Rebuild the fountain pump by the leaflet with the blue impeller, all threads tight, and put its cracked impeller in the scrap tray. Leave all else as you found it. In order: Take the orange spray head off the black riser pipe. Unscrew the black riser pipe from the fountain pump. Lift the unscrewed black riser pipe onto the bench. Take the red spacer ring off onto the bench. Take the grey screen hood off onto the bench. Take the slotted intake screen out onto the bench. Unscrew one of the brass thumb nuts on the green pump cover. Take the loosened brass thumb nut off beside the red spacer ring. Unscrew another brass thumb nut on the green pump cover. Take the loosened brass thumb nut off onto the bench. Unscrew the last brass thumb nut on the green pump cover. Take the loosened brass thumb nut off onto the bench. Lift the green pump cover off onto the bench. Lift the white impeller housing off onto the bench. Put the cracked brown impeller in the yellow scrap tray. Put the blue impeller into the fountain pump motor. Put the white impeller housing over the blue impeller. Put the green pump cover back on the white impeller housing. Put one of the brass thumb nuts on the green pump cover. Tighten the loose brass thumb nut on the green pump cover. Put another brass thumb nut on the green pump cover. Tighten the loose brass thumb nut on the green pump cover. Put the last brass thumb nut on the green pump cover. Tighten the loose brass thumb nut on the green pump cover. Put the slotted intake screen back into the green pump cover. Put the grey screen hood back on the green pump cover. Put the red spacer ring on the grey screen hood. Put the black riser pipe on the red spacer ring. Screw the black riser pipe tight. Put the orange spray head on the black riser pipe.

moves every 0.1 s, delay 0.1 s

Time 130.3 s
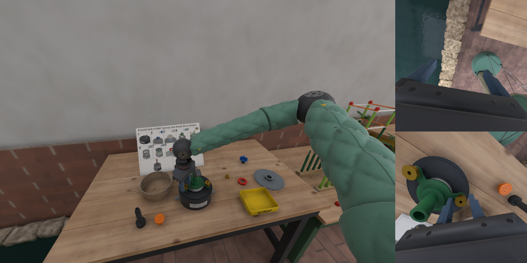C526 R487638375501600500442501418036e606539374 L344582280500600500598500522110e320576167

R501499499500552501500e496499501
R501499499500553501500
R501499499500553500500e496499501
R501499499500553500500
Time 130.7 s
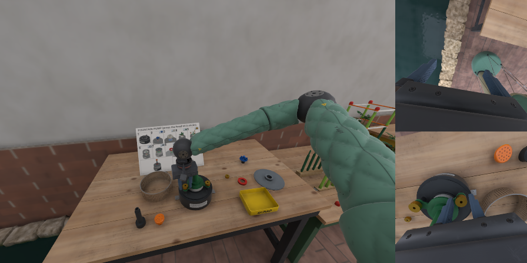C526 R487638375500600500402500482036e606538373 L344582280500600500598500522110e320575167

R501499499500553500500e494500502
R501499499500553500500
R501499499500554500500e496497501
R501499499500553500500
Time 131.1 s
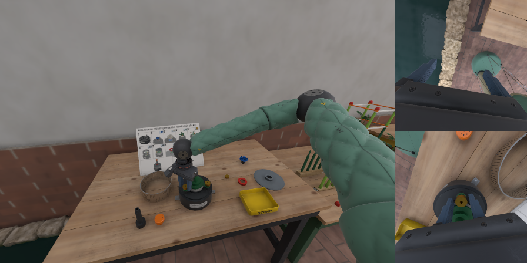C526 R487638375501600499414501552036e605537373 L344582280500600500598500522110e320575167

R501498500501554500500
R501499499501554500500e496500502
R501499499500552500500e495498502
R501499499500552500500e496496501
